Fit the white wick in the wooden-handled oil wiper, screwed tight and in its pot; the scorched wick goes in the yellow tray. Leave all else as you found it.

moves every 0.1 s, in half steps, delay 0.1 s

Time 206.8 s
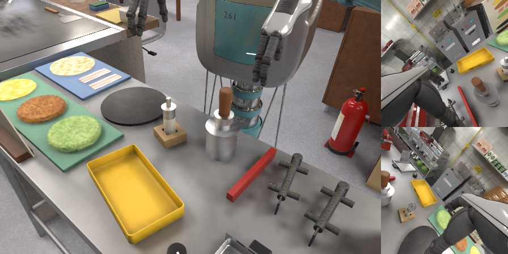C539 R474567441500600500449500414096t515488623i521606624m504606625e428531505 L539572391500600500552500586096t515512623i521394624m504394625e620547396

hold
B500503497
B501512491
B503524482
B505536473
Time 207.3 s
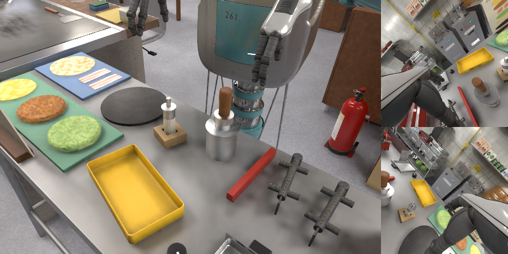C539 R474567441500600500447500415096t515488623i521606624m504606625e430531506 L539572390500600500553500585096t515512623i521394624m504394625e620547394

B506546466
B507553460
B508558455
B509562452
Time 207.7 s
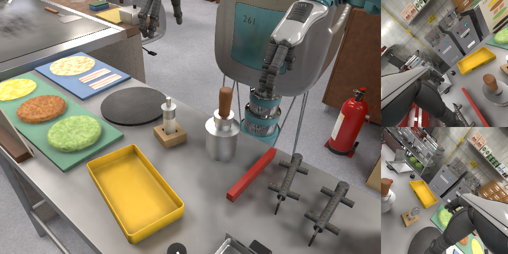C539 R483567436500600500438500422096t515488623i521606624m504606625e444531507 L542572378500600500562500578096t515512623i521394624m504394625e622547376

B509563452
B508561454
B508557456
B507551460
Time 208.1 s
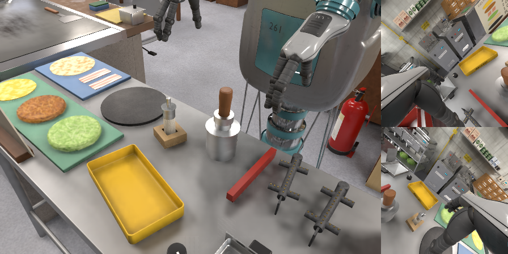C539 R494567430500600500427500432096t515488623i521606624m504606625e465531505 L543572364500600500573500568096t515512623i521394624m504394625e623547350

B506543467
B504533475
B503522483
B501510492
